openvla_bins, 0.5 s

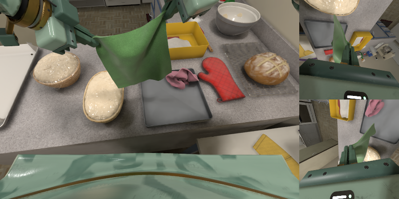R 43 -205 295, -21 -10 97, 41 90 18, 3. L -152 -156 336, 36 -2 93, -20 -98 5, 3. Base. Head 0 60. Camera 547, 0 -50 -87

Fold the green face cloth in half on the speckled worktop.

146 133 130 101 132 185 0 133 109 104 131 98 155 1 128 128 128 128 128
